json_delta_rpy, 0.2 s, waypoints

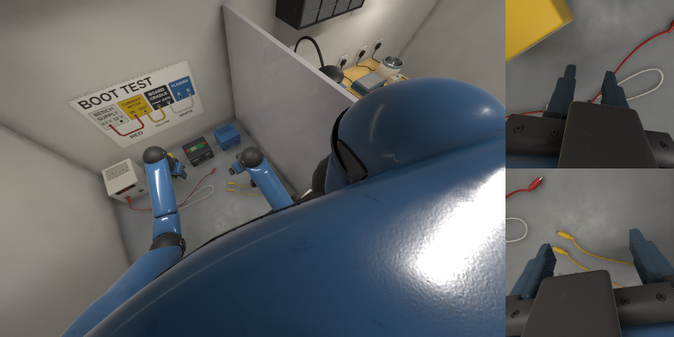R 418 -194 153, 40 0 -91, 0 -100 0, 94. L 567 64 99, 10 -7 -99, -64 -77 -2, 35. Base. Camera 84 -36 839, 38 -26 -89, -56 -83 0

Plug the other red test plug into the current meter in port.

{"right": {"position": {"x": -0.2, "y": 0.0, "z": 0.1}}, "left": {"position": {"x": -7.5, "y": -51.1, "z": -0.3}, "rotation": {"roll": -0.4, "pitch": 0.3, "yaw": -7.5}}, "base": {"forward": -0.2, "left": -0.1, "turn_left": 0.0}}
